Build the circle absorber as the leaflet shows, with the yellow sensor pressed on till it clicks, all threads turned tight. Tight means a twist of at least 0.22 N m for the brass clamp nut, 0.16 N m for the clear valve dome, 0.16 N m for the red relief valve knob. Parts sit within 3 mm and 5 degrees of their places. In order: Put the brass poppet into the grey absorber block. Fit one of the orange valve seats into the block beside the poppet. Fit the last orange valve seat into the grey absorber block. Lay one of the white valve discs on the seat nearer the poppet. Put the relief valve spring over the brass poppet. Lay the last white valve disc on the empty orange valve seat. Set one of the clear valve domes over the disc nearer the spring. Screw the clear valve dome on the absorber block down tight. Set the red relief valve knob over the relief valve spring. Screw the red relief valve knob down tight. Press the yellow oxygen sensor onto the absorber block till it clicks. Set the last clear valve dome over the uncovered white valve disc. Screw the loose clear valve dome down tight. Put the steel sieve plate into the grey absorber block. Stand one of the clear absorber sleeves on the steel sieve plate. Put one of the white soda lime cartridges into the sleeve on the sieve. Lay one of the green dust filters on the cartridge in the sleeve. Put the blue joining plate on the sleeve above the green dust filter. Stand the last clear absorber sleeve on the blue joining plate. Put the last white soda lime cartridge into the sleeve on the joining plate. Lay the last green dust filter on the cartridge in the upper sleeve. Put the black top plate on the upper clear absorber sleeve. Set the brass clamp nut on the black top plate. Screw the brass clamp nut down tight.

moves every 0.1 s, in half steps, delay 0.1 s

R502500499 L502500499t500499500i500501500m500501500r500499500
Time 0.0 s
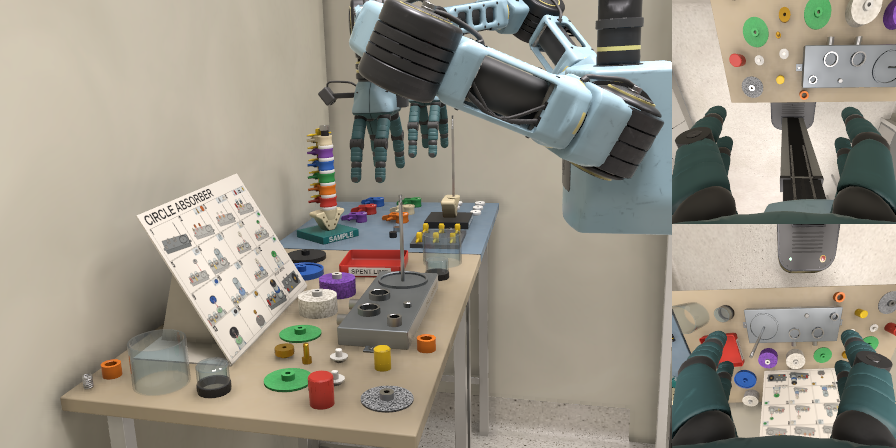C513 R541542583500600500468500405112t519434631i519566631m481566631r481434631e604483626 L513542522500600500531500595112t519566631i519434631m481434631r481566631e518498447

L497508499500502500500t500488500i500512500m500512500r500488500
L491520500500508500500
L482538499500514500500t500489500i500511500m500511500r500489500
L473556499500520500500t500489500i500511500m500511500r500489500
L467568500500522500500t500489500i500511500m500511500r500489500
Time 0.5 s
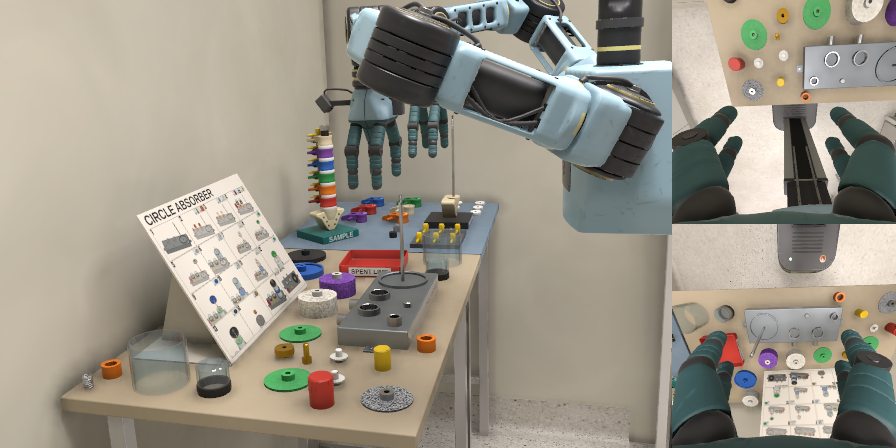C513 R541542583500600500468500405112t519434631i519566631m481566631r481434631e604483626 L510547522501600500538500593089t519552631i519447631m481447631r481553631e517501447

L464572499501524502500t500489500i500511500m500511500r500489500
L462572500501526502500t500489500i500511500m500511500r500489500
R504498498 L462574500501526502500t500489500i500511500m500511500r500489500
L463574502501526502500t500489500i500511500m500511500r500489500
L465574501501526502500t500488500i500511500m500511500r500489500
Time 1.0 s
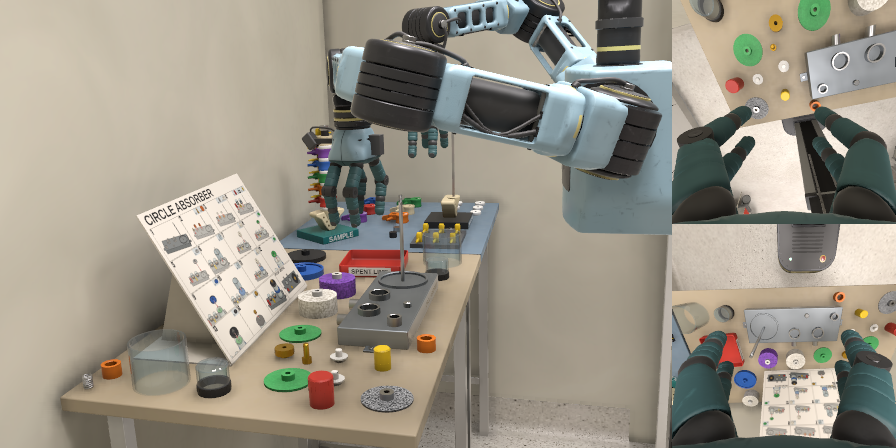C513 R541542583500600500468500405112t519434631i519566631m481566631r481434631e604483626 L502562523500600499554500584056t519535631i519463632m481463632r481538632e515509447

L465572501501526502500t500488500i500512500m500512500r500488500
L465572501500526500500t500494500i500511500m500511500r500489500
L463574502500526500500t500495499i500506499m500506499r500494499e492528512
L463574502501526502500i500502499m500502499r500498499
L462574500501526502500t500491498i500511497m500511497r500490497
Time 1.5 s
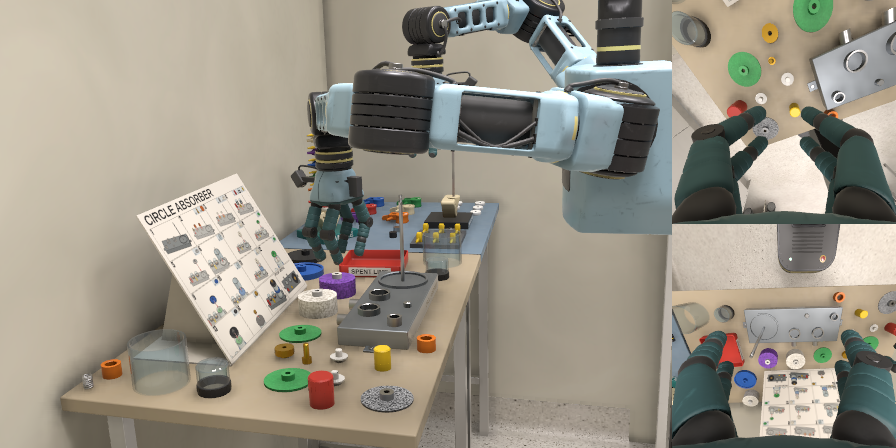C513 R541542583500600500468500405112t519434631i519566631m481566631r481434631e604483626 L494578523501600499569500573033t519524631i519475631m481475631r481525631e513516450

L462574500501524502500t500499500i500502500m500502500r500498500
L465574501501524502500t500492498i500514497m500514497r500486497
L465574501501526502500t500504501i500497501m500497501r500502501
L467574500501526502500i500497501m500497501
L467574500503526501500
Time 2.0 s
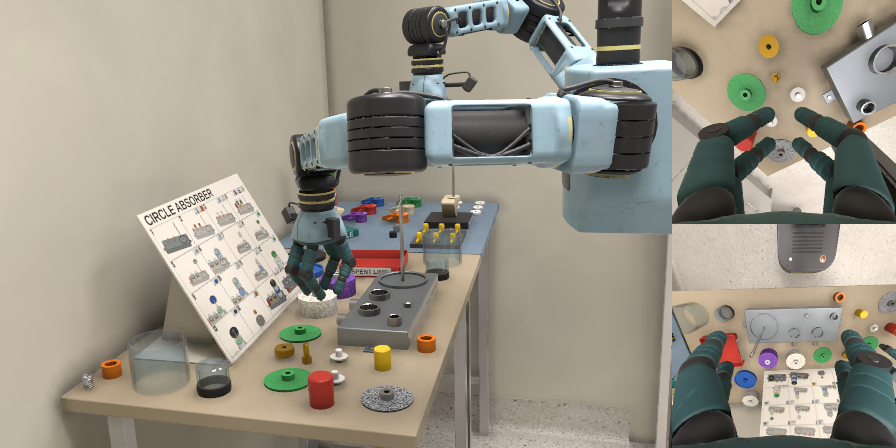C513 R541542583500600500468500405112t519434631i519566631m481566631r481434631e604483626 L487592524500600499580500560021t519519630i519482630m481482630r481518630e512521453

L474572501503524501500
L480566500501522502500
L487554500501518502500
L493542499501514502500
L497528499
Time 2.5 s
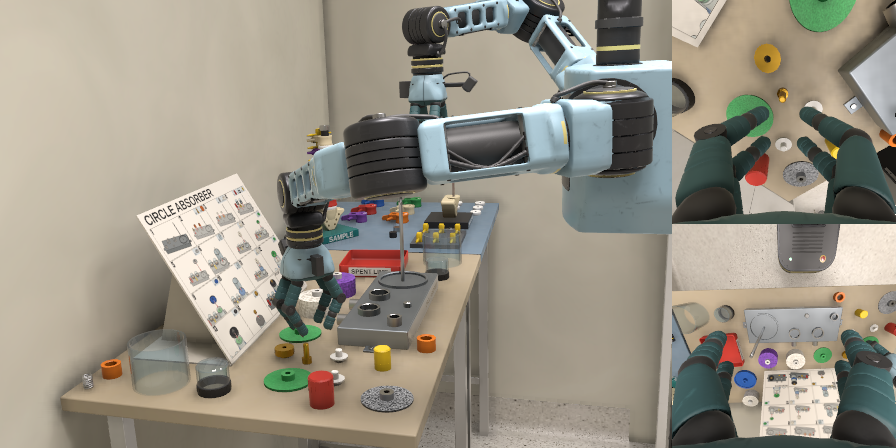C513 R541542583501600500468500405112t519434631i519566631m481566631r481434631e604483626 L482606524500600500588500547029t519523631i519477631m481477631r481523631e511529457

hold
hold
hold
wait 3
L503496497
hold
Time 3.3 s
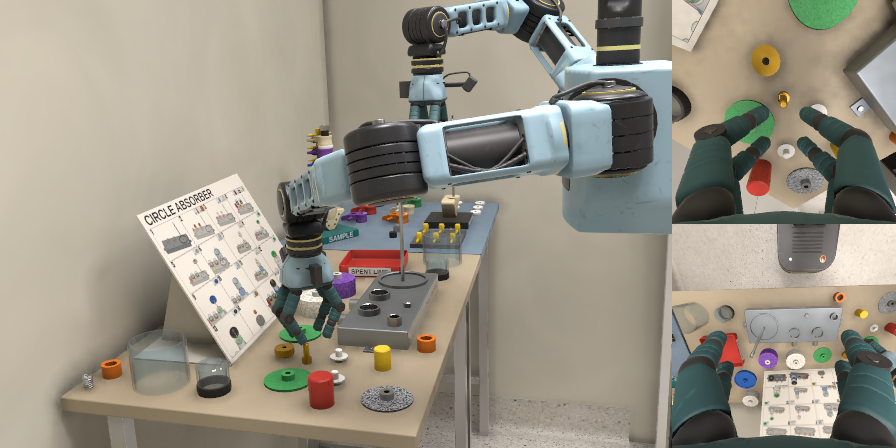C513 R541542583501600500468500405112t519434631i519566631m481566631r481434631e604483626 L481609524500600500590500545029t519523631i519477631m481477631r481523631e511531457

hold
hold
L502502499
L502510499
L500522500
L500532500
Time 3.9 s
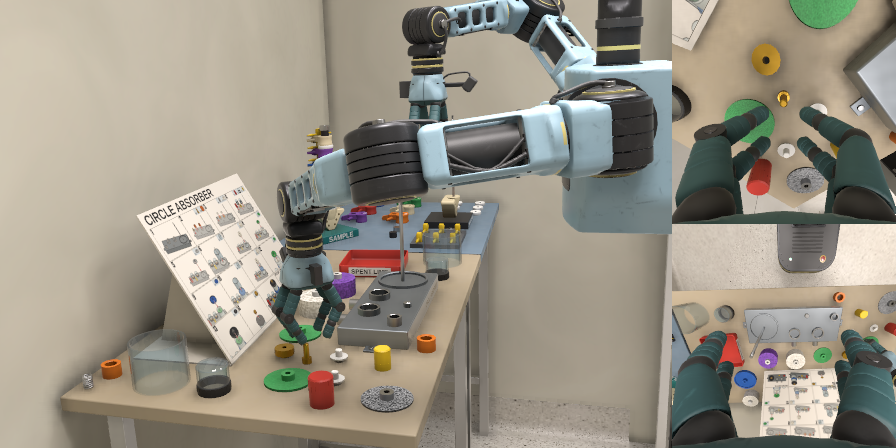C513 R541542583501600500468500405112t519434631i519566631m481566631r481434631e604483626 L481610524500600500589500545029t519523631i519477631m481477631r481523631e511531457

L500536500
L502534499
L502526499
L502516499
hold
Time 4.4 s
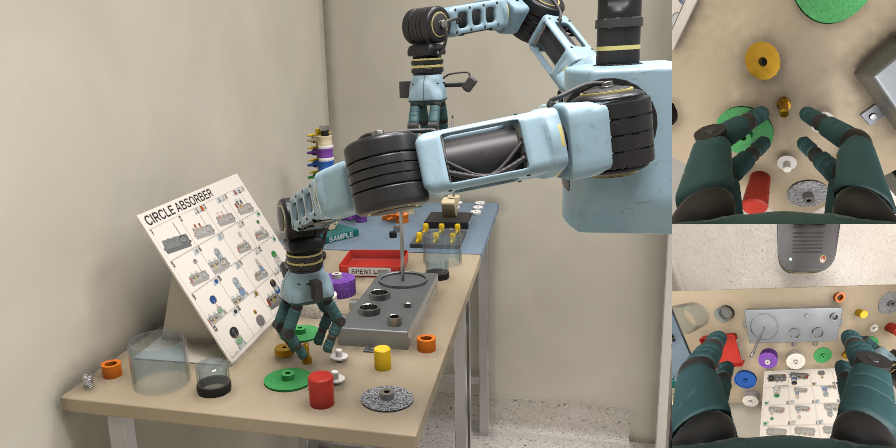C513 R541542583501600500468500405112t519434631i519566631m481566631r481434631e604483626 L481616524500600500589500545030t519523631i519477631m481477631r481523631e512534459

hold
Lt500495500i500505500m500505500r500496500
hold
Lt500495500i500505500m500505500r500496500
Lt500495500i500505500m500505500r500496500
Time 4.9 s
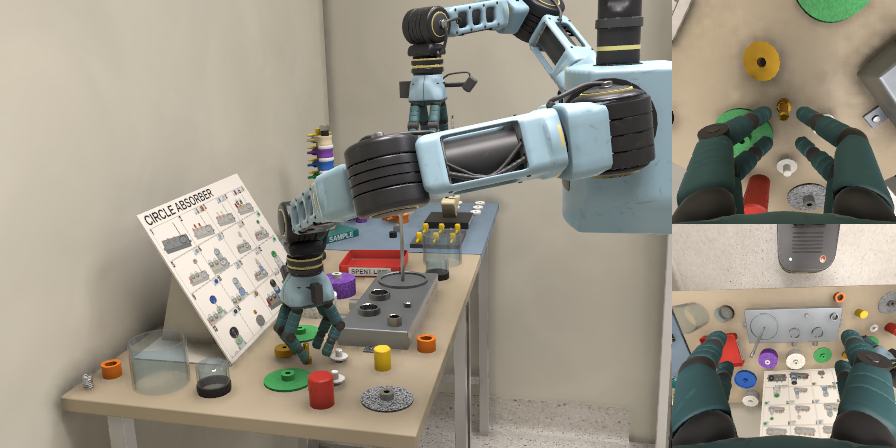C513 R541542583501600500468500405112t519434631i519566631m481566631r481434631e604483626 L481617524500600500590500545021t519519631i519481631m481481631r481519631e512535459

Lt500495500i500505500m500505500r500496500
Lt500495500i500505500m500505500r500496500
Lt500495500i500505500m500505500r500496500
Lt500495500i500505500m500505500r500496500
Lr500496500
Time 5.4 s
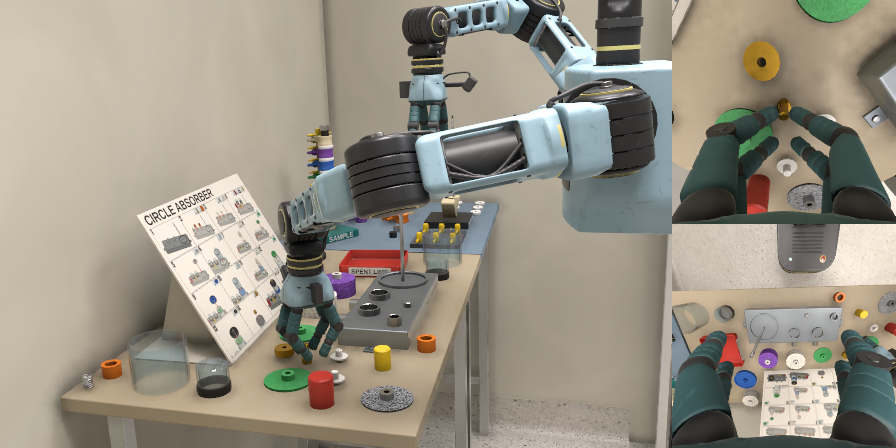C513 R541542583501600500468500405112t519434631i519566631m481566631r481434631e604483626 L481617524500600500589500545008t519512631i519488631m481488631r481514631e512535459

Lt500500499i500501500r500496500
Lt500497499i500504498m500503499r500498499
Lt500494497i500509496m500507497r500494497
Lt500491496i500514494m500511494r500490495
Lt500491496m500510495
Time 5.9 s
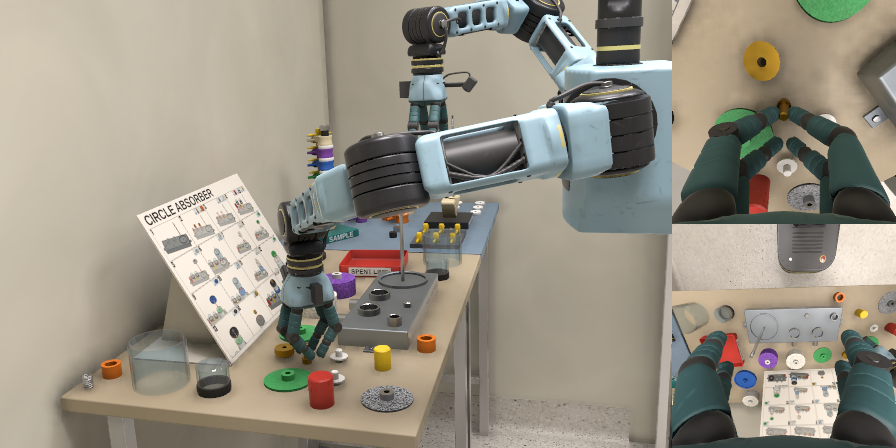C513 R541542583501600500468500405112t519434631i519566631m481566631r481434631e604483626 L481617524500600500589500545005t519510631i519489631m481494629r481508629e512535459

hold
L504496498t500492497
L504494498
L502488499
L502484499
L502478499
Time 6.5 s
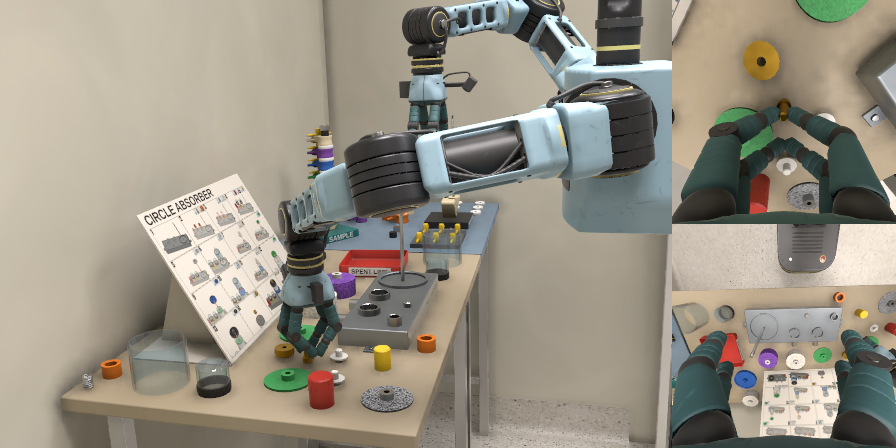C513 R541542583501600500468500405112t519434631i519566631m481566631r481434631e604483626 L481616524500600500589500545005t519510630i519489631m481495628r481507628e512534459

L501474497
L501472497
L502476499499500498500
L502480499
L502484499
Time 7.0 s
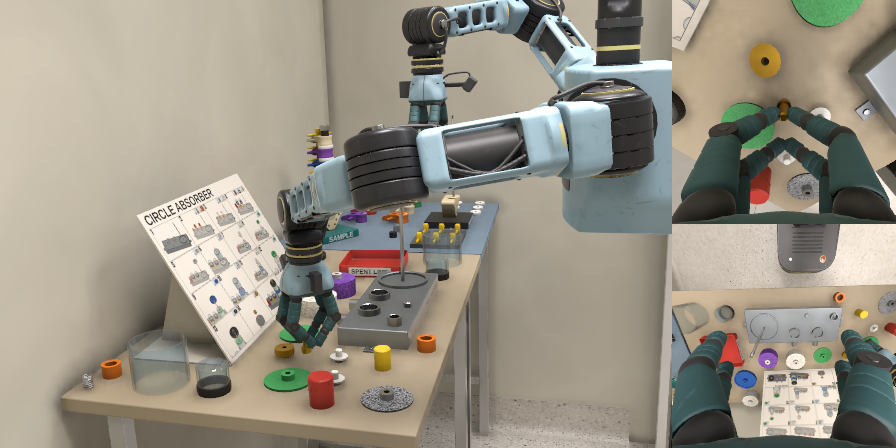C513 R541542583501600500468500405112t519434631i519566631m481566631r481434631e604483626 L481612524500600500589500545005t519510630i519489631m481495628r481507628e511532458

hold
hold
hold
hold
L511478504500502500500
L524458509501504502500
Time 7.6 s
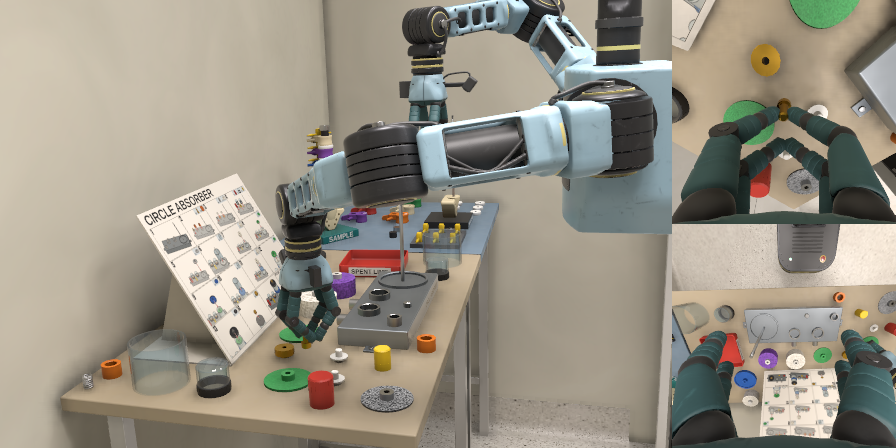C513 R541542583501600500468500405112t519434631i519566631m481566631r481434631e604483626 L481610524501600500589500545005t519510630i519489631m481495628r481507628e511531458

L554446521501506502500
L586448533500506500500e497466503
L609456544500506500500
L619464548500506500500
L623470551500506500500
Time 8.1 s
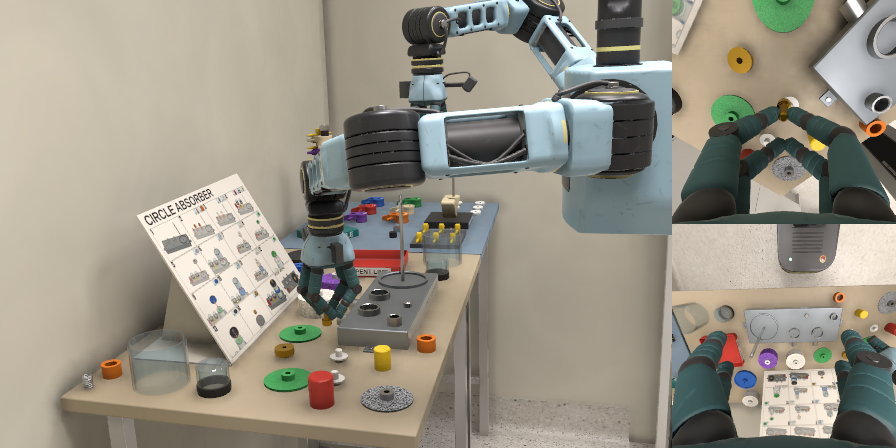C513 R541542583501600500468500405112t519434631i519566631m481566631r481434631e605483626 L493601529500600500591500541005t519510630i519489631m481495628r481507628e511526457

L622476549499506498500
L609490544499506498500
L592508537499506498500
L562526524
L535534513502504499500
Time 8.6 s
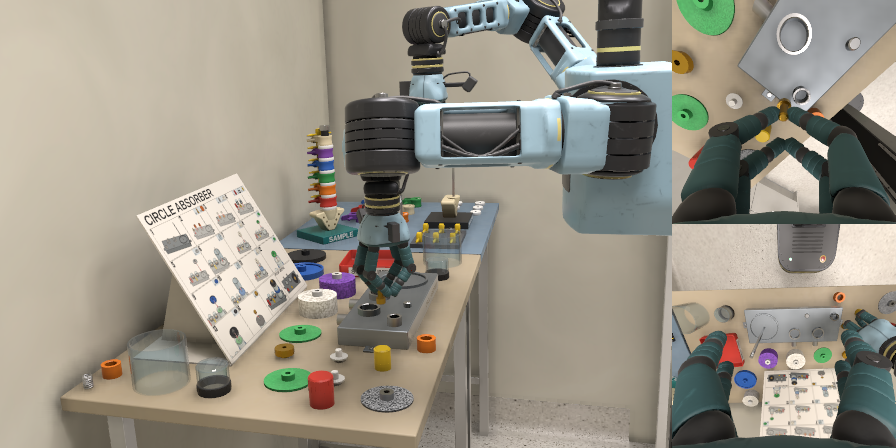C513 R541542583501600500468500405112t519434631i519566631m481566631r481434631e604483626 L516597539499600500593501537005t519510630i519489631m481495628r481507628e511524465

L512528503t500493497i500514493
hold
hold
hold
hold
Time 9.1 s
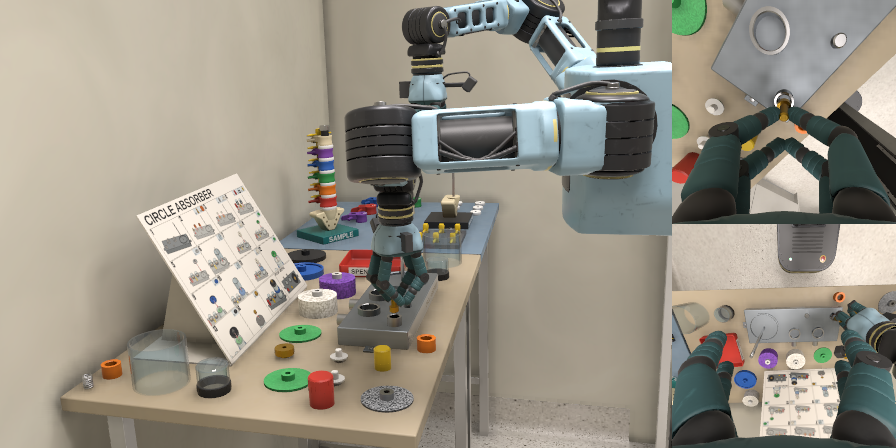C513 R541542583501600500468500405112t519434631i519566631m481566631r481434631e604483626 L520602541500600500593500536005t519510630i519489630m481495628r481507628e511526467

hold
L502500499
L502502499
L502506499501500502500
L501510497
L501512497
L501512497
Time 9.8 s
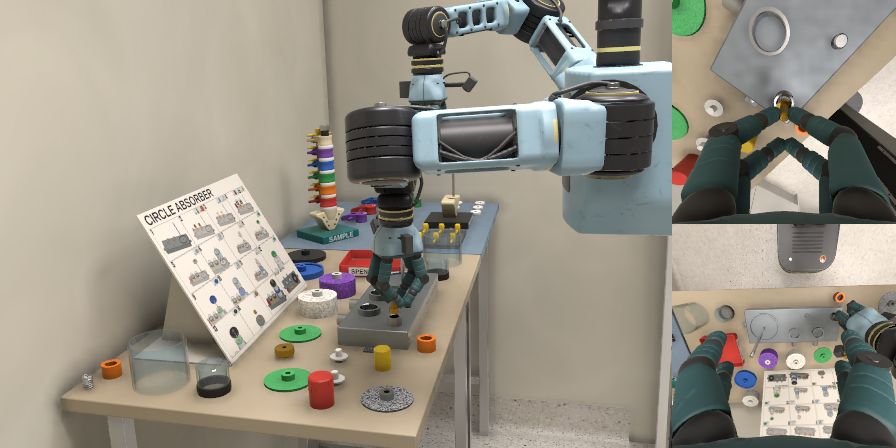C513 R541542583501600500468500405112t519434631i519566631m481566631r481434631e604483626 L520603541499600500593501536005t519510630i519490630m481495628r481507628e511527468

L501510497
L502510499
L502510499
L502512499
L501512497
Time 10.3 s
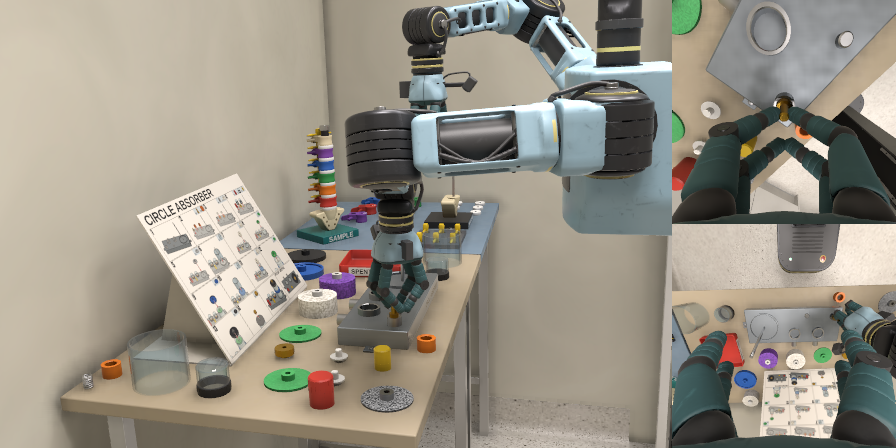C513 R541542583501600500468500405112t519434631i519566631m481566631r481434631e604483626 L520606541499600500593501536005t519510630i519490630m481495628r481507628e511528468

L501510497
L501506497
L502506499
hold
L504504498
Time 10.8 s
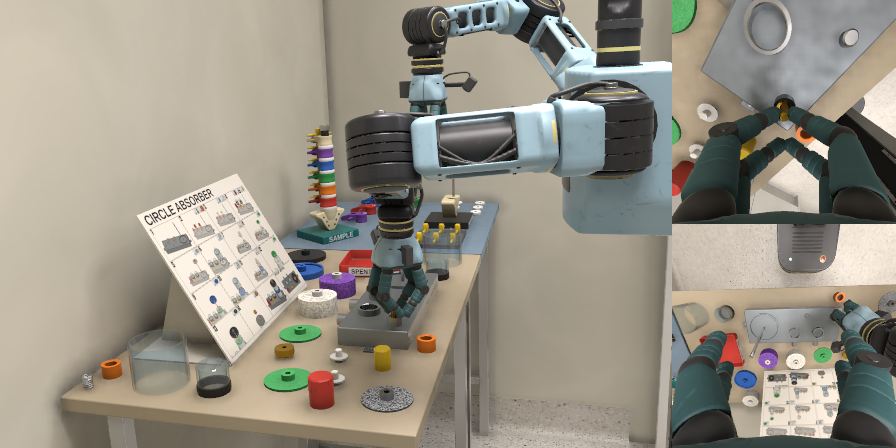C513 R541542583501600500468500405112t519434631i519566631m481566631r481434631e604483626 L520608541499600500593501536005t519510630i519490630m481495628r481507628e511529468

hold
hold
hold
Lt500494498i500510496m500505498r500495498
Lt500498499i500503499m500502499r500498499
Lt500501500i500499500m500499500r500501500
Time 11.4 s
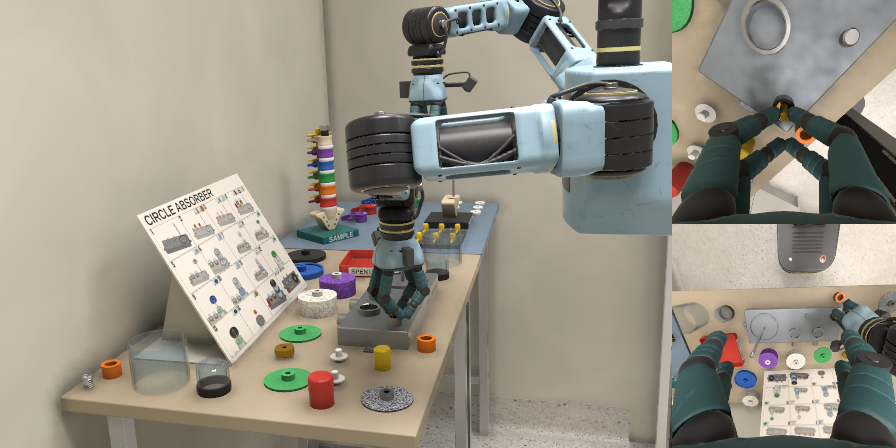C513 R541542583501600500468500405112t519434631i519566631m481566631r481434631e604483626 L520608541499600501593501536007t519512631i519488631m481494629r481508629e511529468

Lt500503500i500497500m500497500r500503500
Lt500505500i500495500m500495500r500505500
Lt500510500i500491500m500488501r500509501
Lt500508500m500488502r500509502
Lm500490502r500508502
Lm500494501
Lr500503501
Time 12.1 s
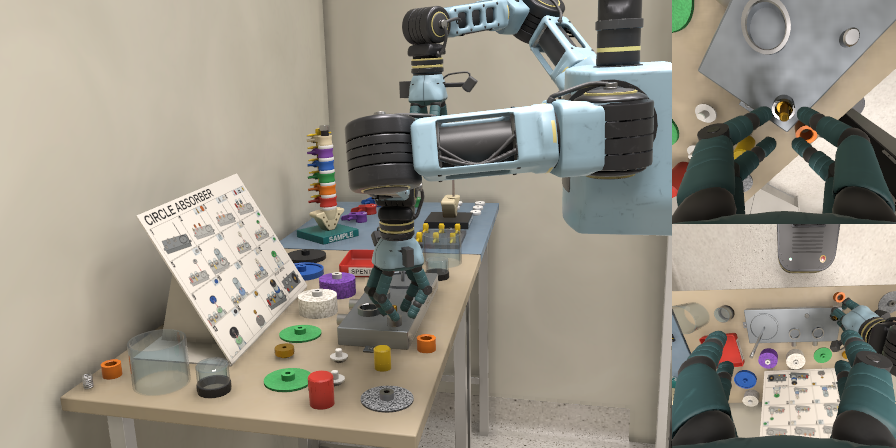C513 R541542583501600500468500405112t519434631i519566631m481566631r481434631e604483626 L520608541499600500593501536025t519521631i519479631m481482630r481518630e511529468

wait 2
R502498499 Lr500501500
R504498509501500502500
R508494527503498503500e519500507
R515492551506496504500e537500509
R523490573506494504500e555504514
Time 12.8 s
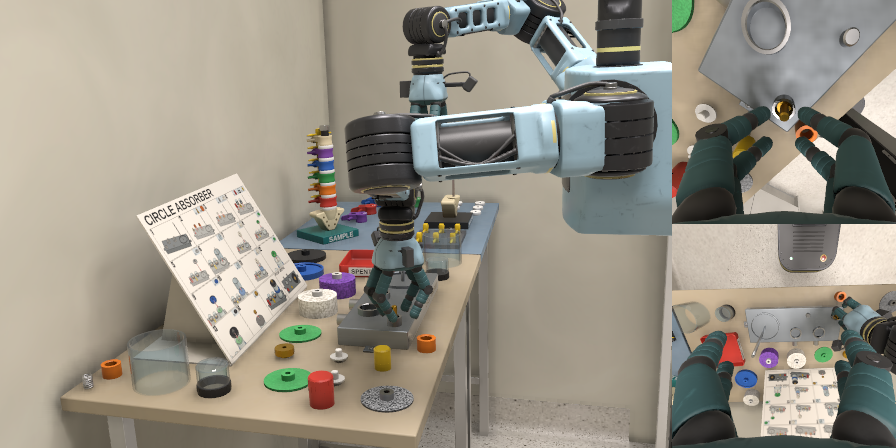C513 R541542585500600500468500405112t519434631i519566631m481566631r481434631e606484627 L520608541499600501593501536026t519521631i519479631m481480631r481521631e511529468

R533490590506492504500e571514520
R543492602504486505500e583526523
R553500605502480504500e593540525
R561510599497474503500e594556527
R565524584493464503500e590574529
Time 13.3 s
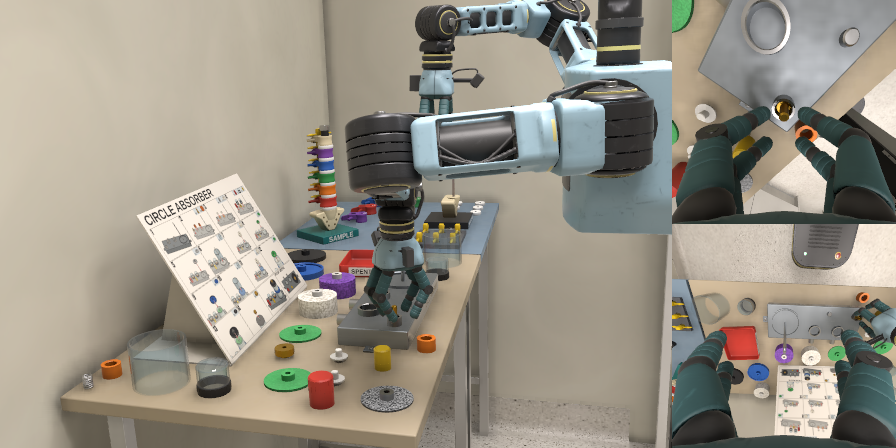C513 R548540603496600503475502403112t519434631i519566631m481566631r481434631e621488631 L520608541499600501593501536026t519521631i519479631m481480631r481521631e511529468

R562538564491452504500e577590528
R554552535486440504500e557606529
R537560505485426505500e530614528
R521564475485412507500e504616527
R505562449489400510500e476612524
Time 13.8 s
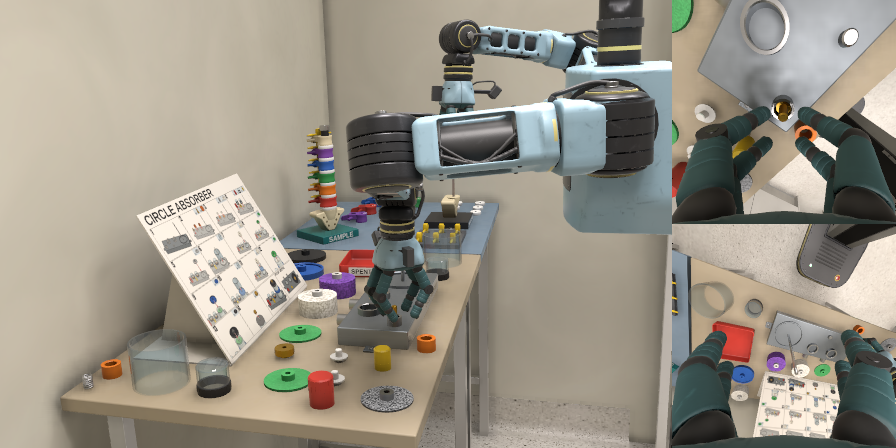C513 R560550615493599490516491402112t519434631i519566631m481566631r481434631e637513638 L520608541499600501593501536026t519521631i519479631m481480631r481521631e511529468

R493556428492392510500
R485546415497386512500e420614517
R480534410503384512500e413566512
R480524410510386513500e409522504
R483516415516392510500e407512503
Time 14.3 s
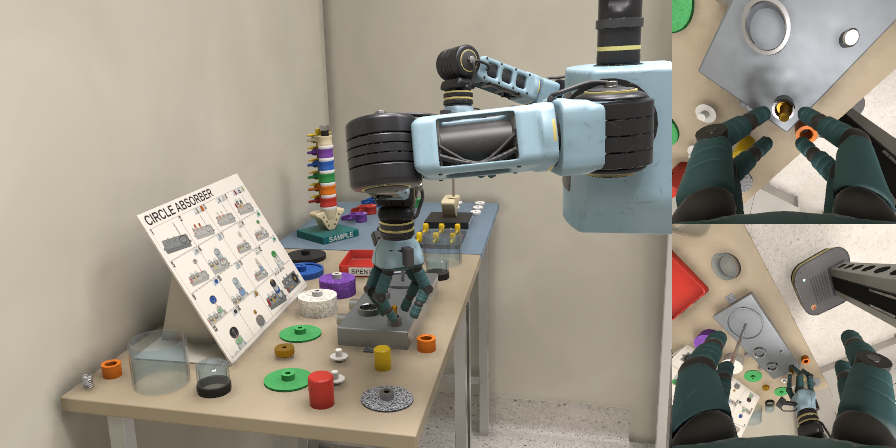C513 R558560601498598482582492443112t519434631i519566631m481566631r481434631e622531642 L520608541499600500593501536026t519521631i519479631m481480631r481521631e511529468

R487510424518400509500e409504498
R491506438520412506500e413498494 L501498497
R495502452520426506500e427486490
R497502464518442505500e446486492
R499500474512460503500e462484493
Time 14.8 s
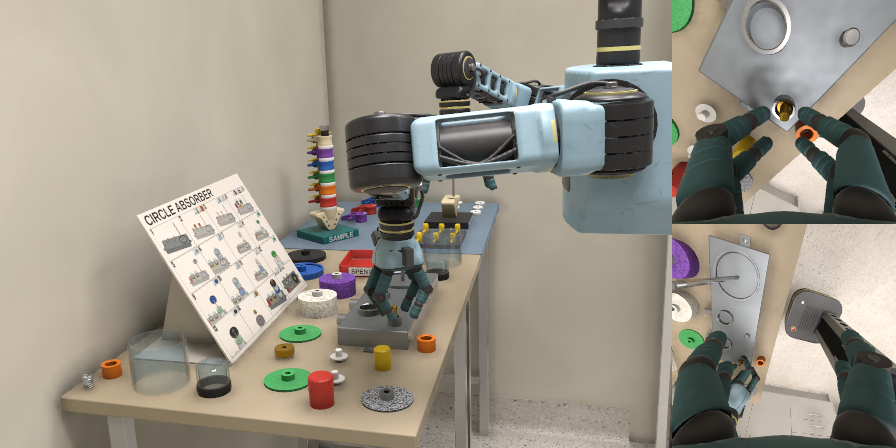C513 R555563588501600495600500505112t519434631i519566631m481566631r481434631e605531641 L520608541499600500593501536026t519521631i519479631m481480631r481521631e511529468

R501500484507476501500e475490494
Re488500497
hold
hold
hold
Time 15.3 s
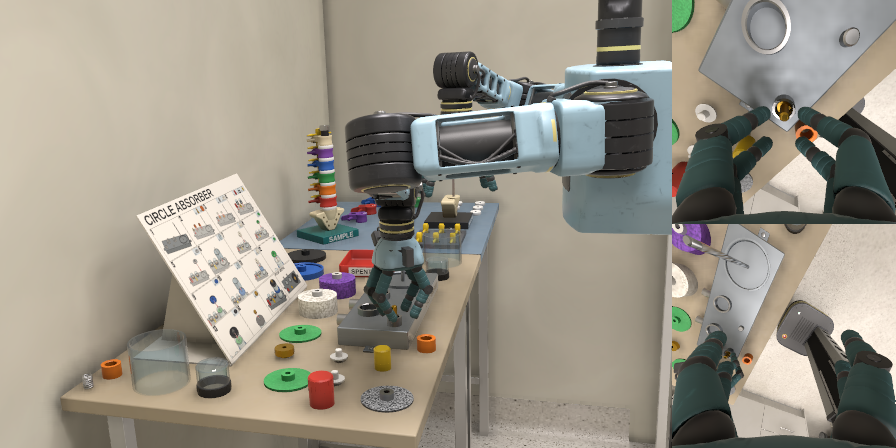C513 R555563585500600500598500520112t519434631i519566631m481566631r481434631e603530640 L520608541499600500593501536026t519521631i519479631m481480631r481521631e511529468

hold
hold
hold
R503498497
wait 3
R501494502500492500500 L501474497
R500490509500480500500 L506452495500498500500t500506500i500493500m500493500r500507500
R500484520501468502500 L532452479500486500500t500511500i500489500m500488500r500512500
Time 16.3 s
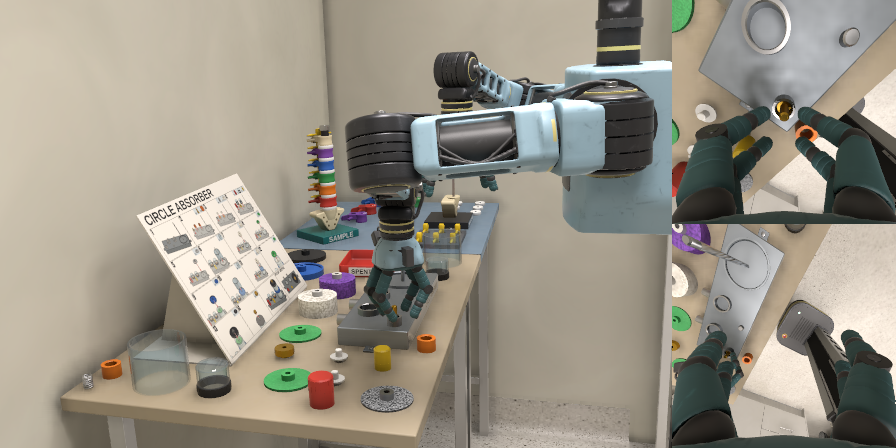C513 R555562586500600500598500522112t519434631i519566631m481566631r481434631e603530640 L520607541499600500593501536026t519521631i519479631m481480631r481521631e511528468

R501480526501458502500 L561472461499472498500
R500478529503454501500 L575510452499464498500
R500476529502450499500 L569538455499464498500
R498476529502450499500 L551552468499472498500
R499476531500450500500 L530550479499478498500
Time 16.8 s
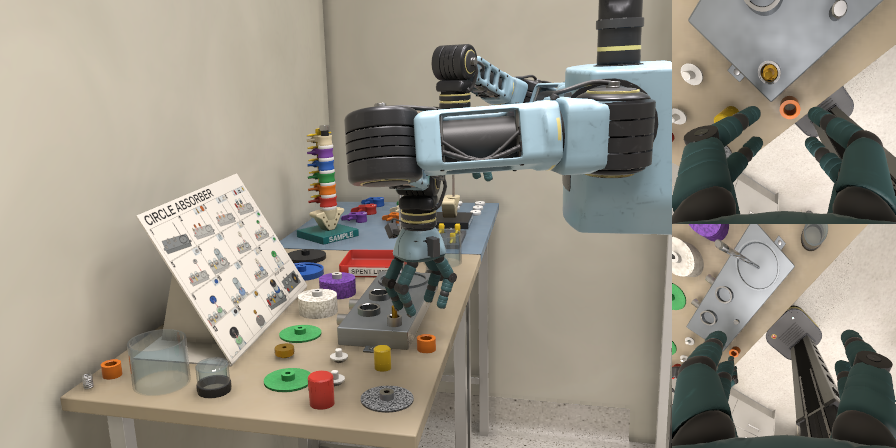C513 R555558591500600500587500550112t519434631i519566631m481566631r481434631e607529641 L531606534499600500585501553047t519532631i519468631m481468631r481532631e511528463

R499478531500450500500 L515534489
R500478533501450502500 L508516494499494498500
R501478530503450501500
R499476531503450501500
R498476529502450499500
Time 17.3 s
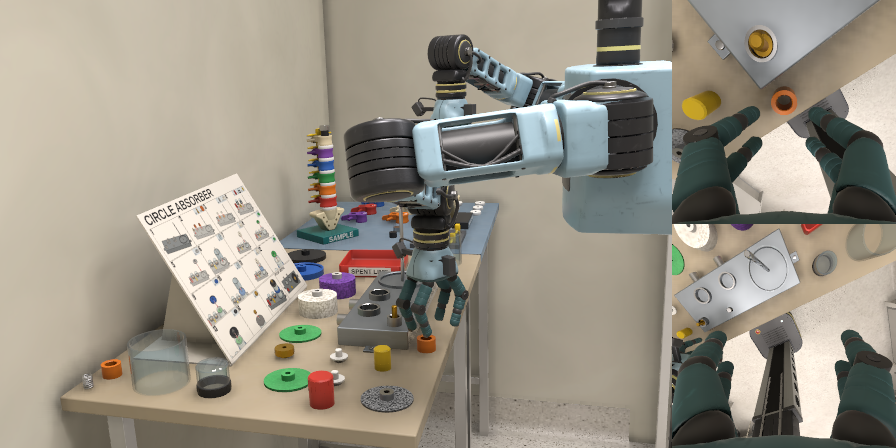C513 R554554599500600500563500578112t519434631i519566631m481566631r481434631e610527642 L534611532500600500580500559048t519532631i519468631m481468631r481532631e511531463

R499476531502450499500
R499478531500450500500
R501478530501450502500
R501478530501450502500
R500476529503452501500e508490503
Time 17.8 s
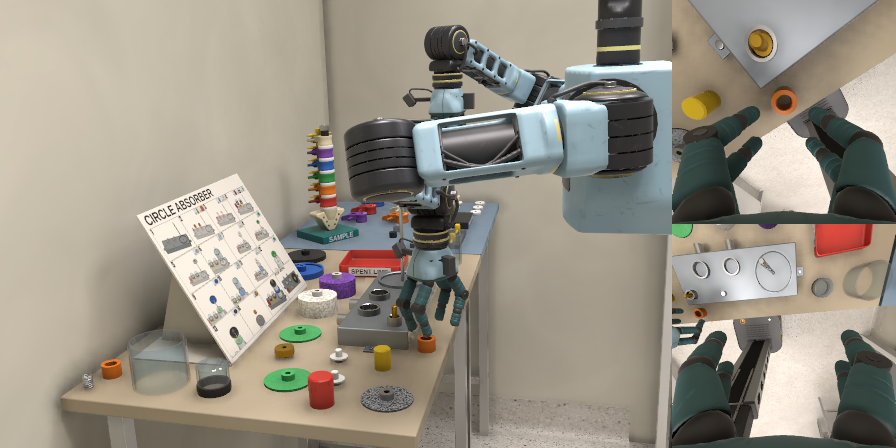C513 R554549606500600500531500595112t519434631i519566631m481566631r481434631e613527642 L534611532500600499581500559048t519532631i519468631m481468631r481532631e511531463

R499478527502456499500e505488502
R499482522502460499500e509484500 Le500502500
R499486518500468500500e507490501
R501488513500476500500e506490499
hold
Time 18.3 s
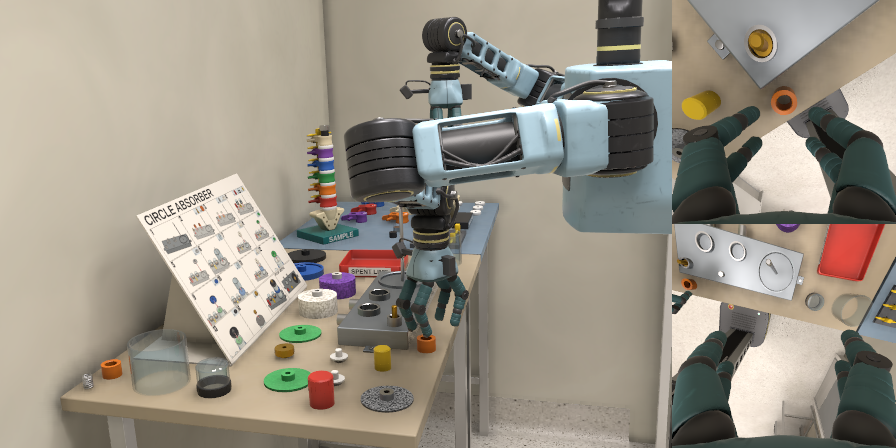C513 R553546611500600500502500600112t519434631i519566631m481566631r481434631e615524642 L534611532500600499581500559048t519532631i519468631m481468631r481532631e511531463

hold
R502498499
L501500497
hold
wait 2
L501510497
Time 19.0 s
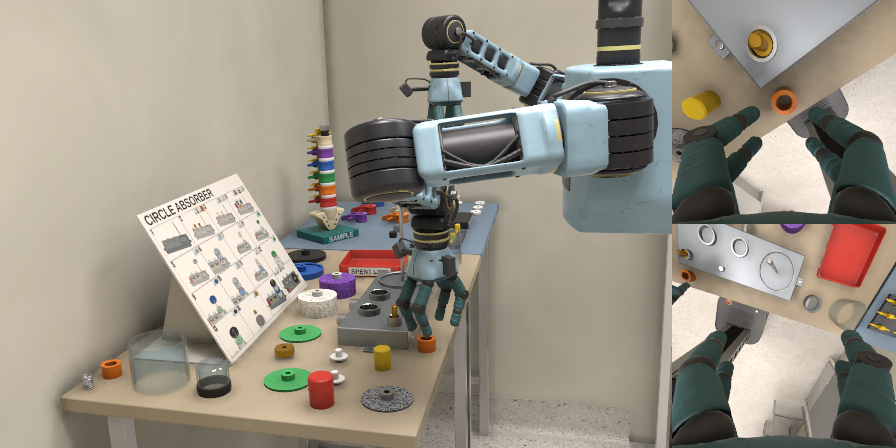C513 R554545612500600500498500600112t519434631i519566631m481566631r481434631e615524642 L534611532500600499581500559048t519532631i519468631m481468631r481532631e511531463

L501522497501500502500
L502532499
L502536499
L500534500
L501526497
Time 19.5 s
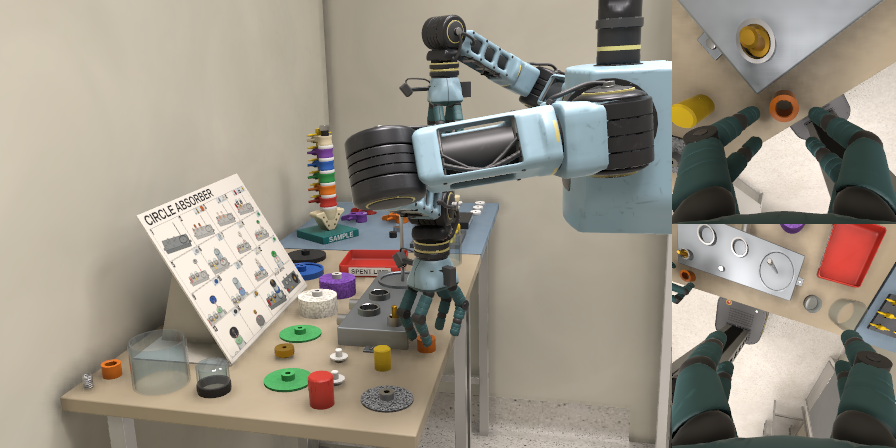C513 R554545612500600500498500600112t519434631i519566631m481566631r481434631e615524642 L534617532500600500581501559048t519532631i519468631m481468631r481532631e512534465

L501516497
hold
hold
Lt500494500i500506500m500506500r500494500
Lt500488500i500512500m500512500r500488500
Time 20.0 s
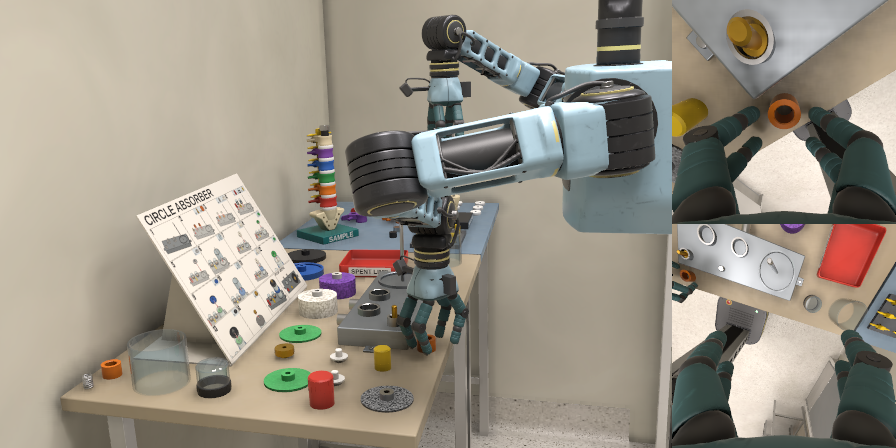C513 R554545612500600500498500600112t519434631i519566631m481566631r481434631e615524642 L534619532500600500581501559046t519531631i519469631m481468631r481532631e512535465

Lr500488500
Lt500495500i500505500m500505500r500495500
Lt500497500i500506499m500505499r500494499
Lt500495498i500510497m500508498r500491497
Lt500492497i500513495m500511496r500489496
L501496497i500512496m500509497
